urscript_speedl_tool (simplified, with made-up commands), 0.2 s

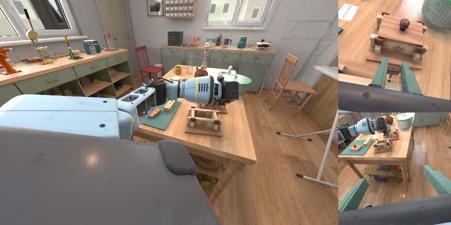R 288 135 -175, 6 40 92, 100 -3 -5, 110. L 275 356 596, 12 64 76, 99 0 -16, 25. Base. Head 69 37. Camera 490, 0 60 80, 100 0 0

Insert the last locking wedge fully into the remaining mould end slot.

right: speedl(in_tool([0.000, 0.000, 0.000, 0.00, 0.00, 0.00]), a=5)
right: rq_move(0)
left: speedl(in_tool([-0.043, 0.001, -0.011, -0.03, 0.00, 0.03]), a=5)
left: rq_move(255)
set_base([0.000, 0.000, 0.00])
set_head([0.00, 0.00])
